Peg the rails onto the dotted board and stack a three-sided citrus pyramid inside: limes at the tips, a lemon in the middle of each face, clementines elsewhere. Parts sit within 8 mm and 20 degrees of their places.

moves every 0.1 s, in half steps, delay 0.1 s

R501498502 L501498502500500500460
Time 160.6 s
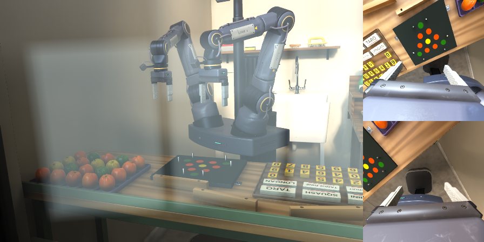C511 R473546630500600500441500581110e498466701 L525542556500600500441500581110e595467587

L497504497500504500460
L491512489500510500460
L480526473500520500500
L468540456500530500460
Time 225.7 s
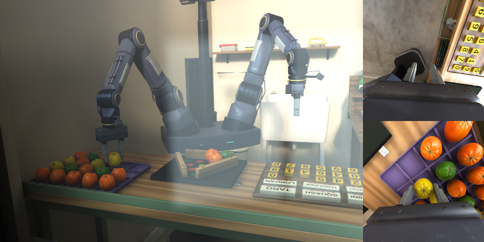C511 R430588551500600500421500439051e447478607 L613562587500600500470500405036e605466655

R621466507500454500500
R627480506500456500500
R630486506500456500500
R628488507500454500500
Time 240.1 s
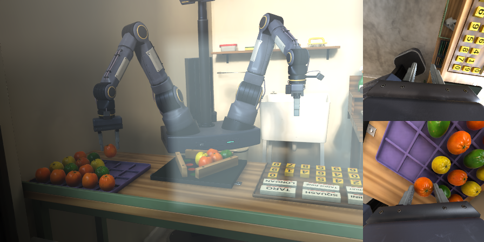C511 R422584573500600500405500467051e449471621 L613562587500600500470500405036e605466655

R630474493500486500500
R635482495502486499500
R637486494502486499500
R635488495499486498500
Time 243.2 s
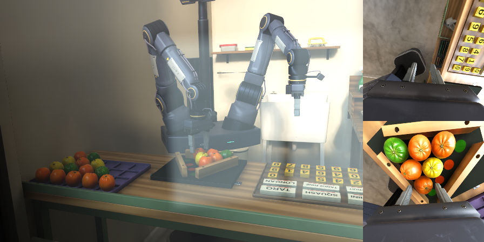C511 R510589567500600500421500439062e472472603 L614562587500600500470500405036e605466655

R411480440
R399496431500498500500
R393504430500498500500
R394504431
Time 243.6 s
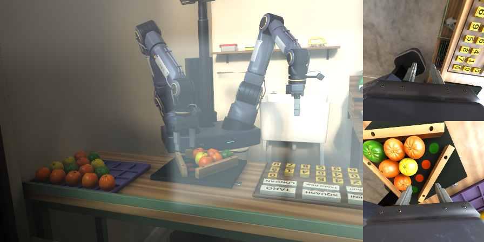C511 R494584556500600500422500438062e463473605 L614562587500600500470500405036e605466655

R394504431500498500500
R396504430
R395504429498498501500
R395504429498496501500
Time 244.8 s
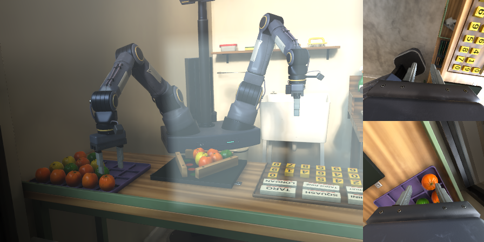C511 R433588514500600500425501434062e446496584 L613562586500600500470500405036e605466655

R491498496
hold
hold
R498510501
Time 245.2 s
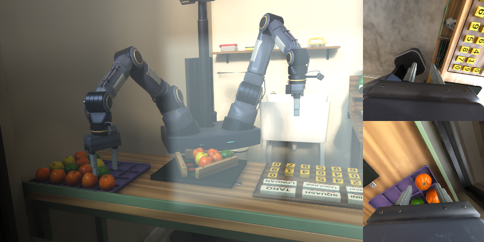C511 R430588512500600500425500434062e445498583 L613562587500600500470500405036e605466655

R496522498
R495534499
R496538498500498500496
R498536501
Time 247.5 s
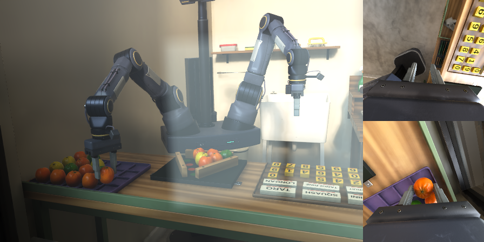C511 R431589512500600500431500428051e445499582 L613562586500600500470500405036e605466655

R608462552500458500500
R612476556502460499500
R615484557502462499500
R615486557500462500500
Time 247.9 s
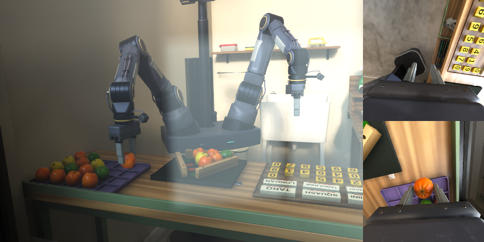C511 R450581521500600500454500411051e450487591 L614562587500600500470500405036e605466655

R612490556500462500500
R610492555502462499500
R614494555502460499500
R611496554500462500500
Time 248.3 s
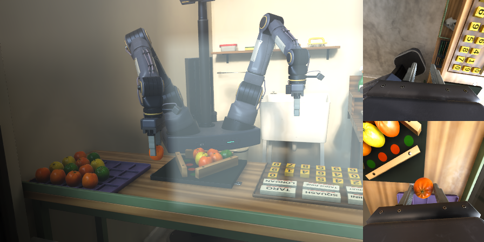C511 R474579532500600500480500402051e455480597 L614562587500600500470500405036e605466655

R606506553500462500500
R597518549500464500500
R574536536501474497500
R548550523501486497500
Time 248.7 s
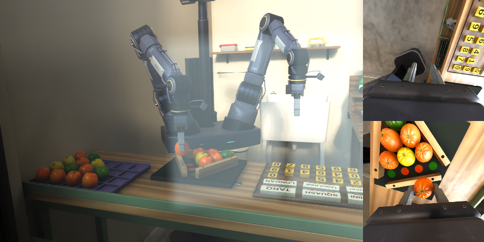C511 R496581543499600500507500400051e461478597 L614562587500600500470500405036e605466655

R521552513
R506546506
R499536503498500501500
R498528501
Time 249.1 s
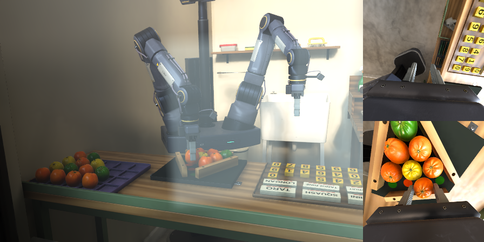C511 R502591546500600500514500401051e464481592 L614562586500600500470500405036e605466655

R501514502
hold
R499498503
hold
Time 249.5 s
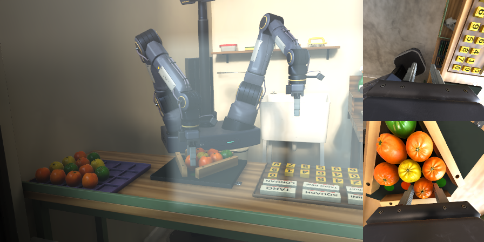C511 R502595546500600500514500401051e465482589 L614562586500600500470500405036e605466655

hold
hold
R498498501
hold
hold
R498498501500500500511
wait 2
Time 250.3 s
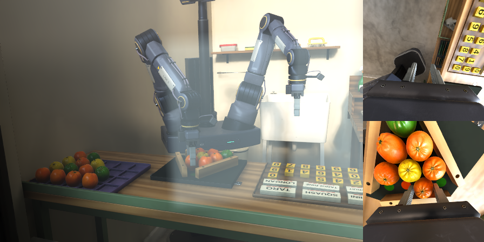C511 R502595546500600500514500401051e465482589 L614562587500600500470500405036e605466655

hold
hold
hold
R499490503
R499472503
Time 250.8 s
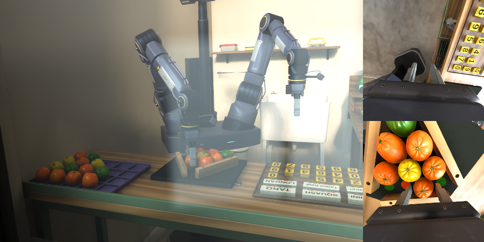C511 R502595546500600500514500401062e465482589 L614562587500600500470500405036e605466655

R485454497
R456444488500502500500
R423454477
R397478469500504500500
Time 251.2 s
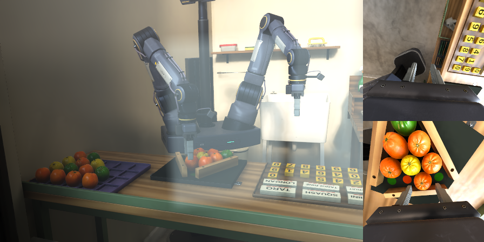C511 R498587545499600500513500401062e462480594 L614562587500600500470500405036e605466655

R383498465500504500500
R378504464500506500500
R376504465
R379504465500504500500
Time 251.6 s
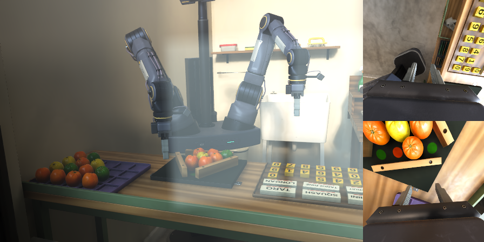C511 R475585537500600500510500401062e453480597 L614562586500600500470500405036e605466655

R382504466500504500500
R381504464500504500500
R378506464498506501500
R379506465
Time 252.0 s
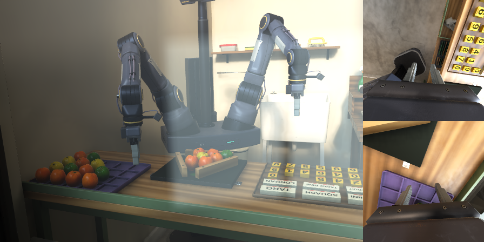C511 R450586530500600501508501400062e446485596 L614562587500600500470500405036e605466655

R382504466500504500500
R385504464500504500500
R394504468498504501500
R418502477498504501500
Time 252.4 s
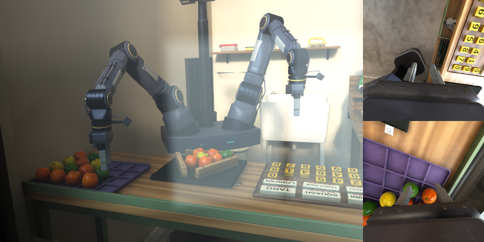C511 R425587522501600501504501400062e438494591 L614562587500600500470500405036e605466655

R443500484
R467500491
R485498495
hold
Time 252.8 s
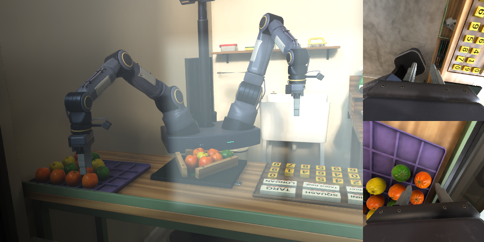C511 R412588518501600500503500400062e434502588 L613562586500600500470500405036e605466655

R499498503
hold
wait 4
R504498502
hold
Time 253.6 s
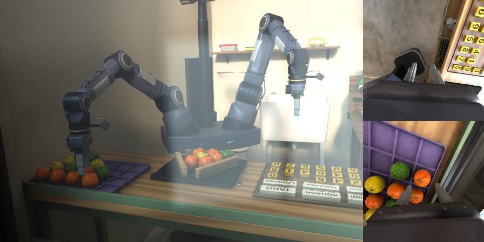C511 R411588518500600500503500400062e434502587 L613562586500600500470500405036e605466655

hold
hold
R507512505
R511528507500500500496
R510538506
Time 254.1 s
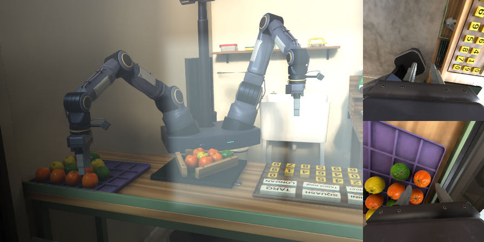C511 R411589518500600500503500400062e434502588 L613562587500600500470500405036e605466655

R505534504
R502520503500500500496
hold
R501498502498500501496
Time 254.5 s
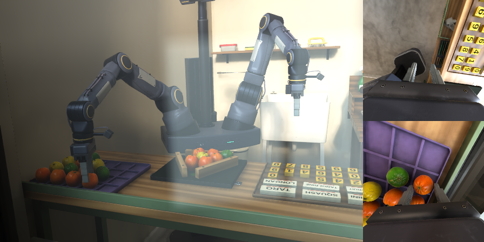C511 R413596518500600500503500400054e434504586 L613562586500600500470500405036e605466655

hold
R501498502500500500496
hold
R501496502500500500496
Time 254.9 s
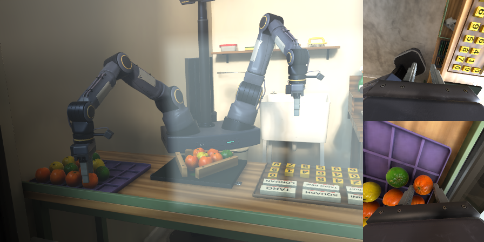C511 R413596518500600500503500400051e434504586 L613562587500600500470500405036e605466655

hold
hold
hold
R501496502500500500506
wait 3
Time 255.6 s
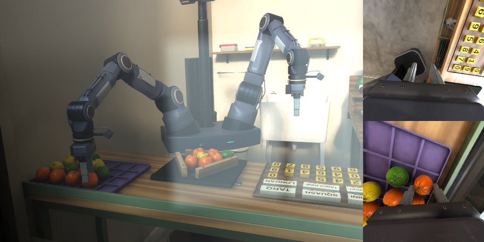C511 R413595518500600500503500400050e434504586 L613562586500600500470500405036e605466655

R501486502
R501470502500502500500
R507446505500504500500
R520432511500508500500
R551430524500512500500
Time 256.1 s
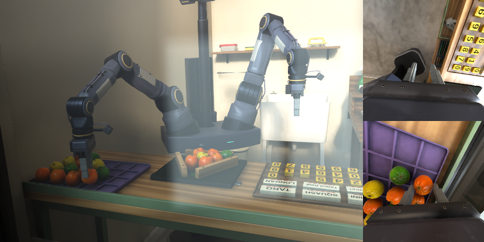C511 R413590518500600500501500400050e435501588 L613562586500600500470500405036e605466655

R580442540500516500500
R602464550500516500500
R610484555500514500500
R612494556502512499500
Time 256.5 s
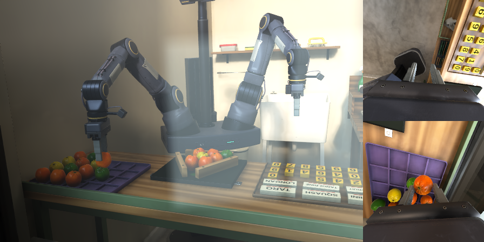C511 R428579525500600500491500400050e441488596 L613562587500600500470500405036e605466655

R612494556502512499500
R614494555500514500500
R612494556500514500500
R612494556500514500500
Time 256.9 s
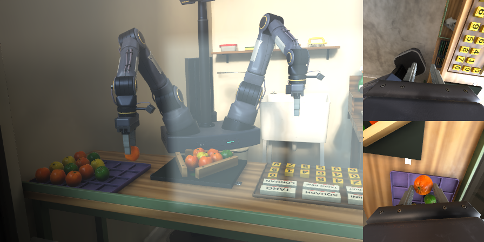C511 R451578536499600500482500402050e448479604 L614562586500600500470500405036e605466655

R615494557501514497500
R615494557501514497500
R610494555502512499500
R609500553500512500500
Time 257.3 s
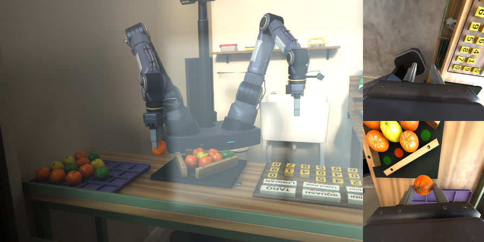C511 R475577548500600500472500404050e454474609 L614562587500600500470500405036e605466655

R603508552500512500500
R581526541500510500500
R558540529502508499500
R531548514
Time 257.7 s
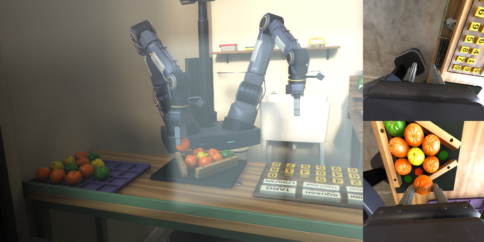C511 R495579558499600500464499407050e459472608 L614562587500600500470500405036e605466655

R511544507499502498500
R502538503
R499528503
R498516501
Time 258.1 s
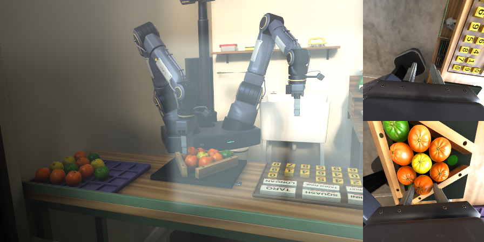C511 R499589560500600500462500407050e463475602 L614562586500600500470500405036e605466655

R498504501
hold
hold
hold
hold
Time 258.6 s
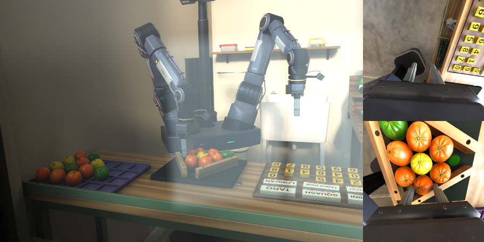C511 R499591560500600500462500407050e463475600 L614562587500600500470500405036e605466655

R498500501
hold
R498500501
hold
hold
R499498503500500500510
R499498503500500500505
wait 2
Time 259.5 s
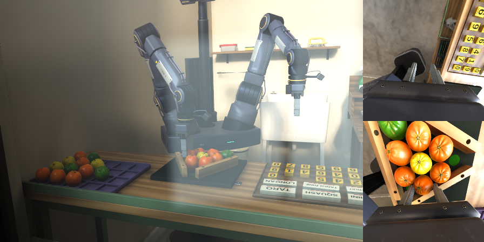C511 R499591560500600500462500407050e463476600 L614562587500600500470500405036e605466655

hold
hold
R497490499
R493474499
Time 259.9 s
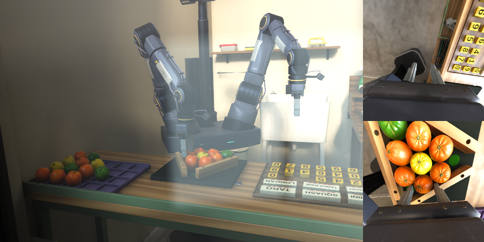C511 R499591560500600500462500407055e463476600 L614562587500600500470500405036e605466655

R474464494500508500507
R443466484500520500500
R411478473500530500500
R394492468500536500500
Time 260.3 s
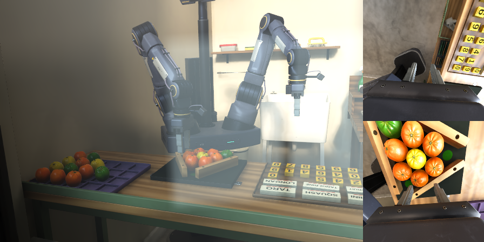C511 R493585558500600500456500410055e460474605 L614562587500600500470500405036e605466655

R386502466500538500500
R383506465500538500500
R383506465500538500500
R381506464498538501500
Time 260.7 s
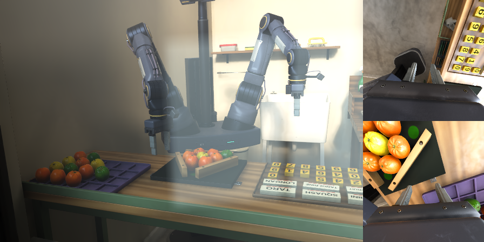C511 R471585550501600500435501424062e454475607 L614562587500600500470500405036e605466655

R383504465498538501500
R383504465500538500500
R382506466501538502500
R386506466499538503500
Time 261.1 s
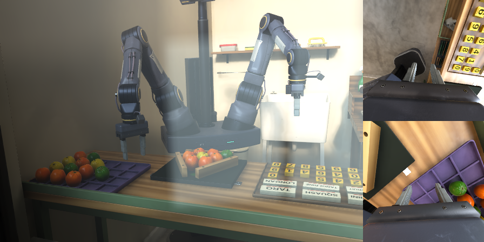C511 R447586543501600500416501445062e449478604 L614562587500600500470500405036e605466655

R398504471498534501500
R419502475500528500500
R442502483500520500500
R466500489498512501500
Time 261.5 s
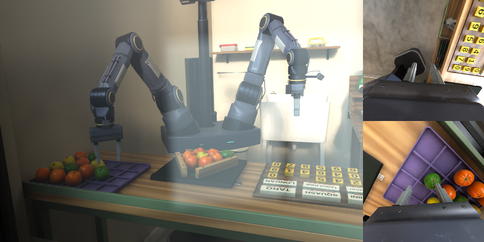C511 R425587536500600500406501467062e444484598 L613562587500600500470500405036e605466655

R485498497
R494498501
hold
hold
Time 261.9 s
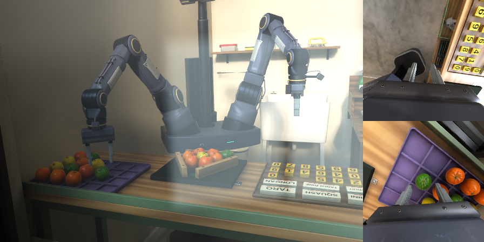C511 R420588535500600500404500472062e443486597 L613562587500600500470500405036e605466655

hold
hold
hold
R504498502
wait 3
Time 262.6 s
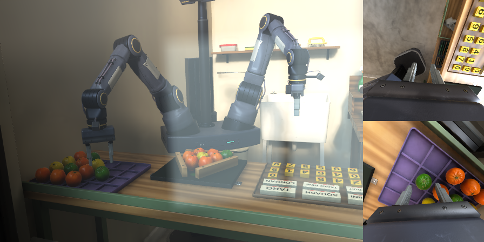C511 R421588535500600500404500472062e443486597 L613562587500600500470500405036e605466655

R501516502
R501532502500502500496
R501540502
R501534502
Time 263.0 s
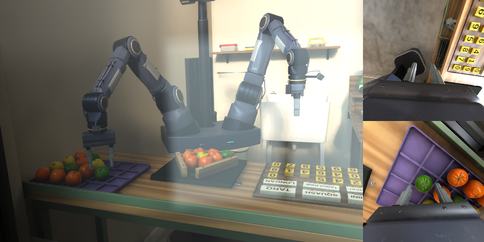C511 R421592535500600500404500472062e443487595 L613562587500600500470500405036e605466655

R501520502
R501508502500500500496
hold
R501498502500498500496
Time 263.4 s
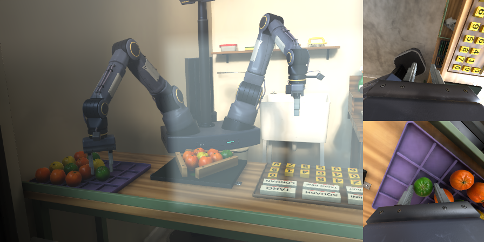C511 R421596534500600500404500473055e442490593 L613562587500600500470500405036e605466655

hold
R499496503500500500496
hold
R501498502500500500496
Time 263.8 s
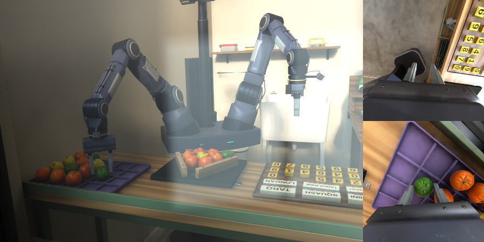C511 R421596535500600500404500472052e442490593 L613562586500600500470500405036e605466655

R501498502
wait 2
R501484502
R503468501498502501500
R513446502498508501500
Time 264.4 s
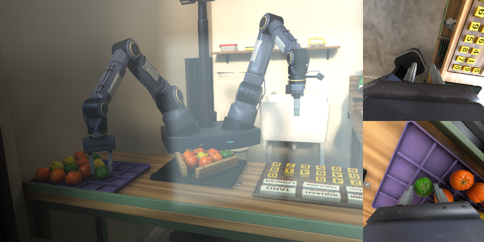C511 R421595535500600500404500472051e442489594 L613562586500600500470500405036e605466655

R529432502500514500500
R564434500500518500500
R596450498500518500500
R619466499500520500500
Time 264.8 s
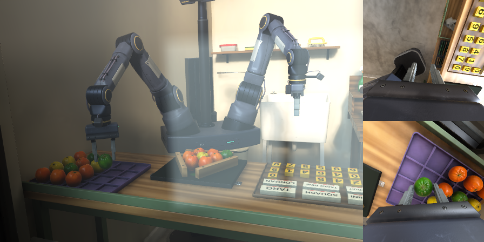C511 R427583534500600499402500480051e446483598 L613562587500600500470500405036e605466655

R622478500502520499500
R626484500502518499500e533486502
R624488499500518500500
R623490497500518500500
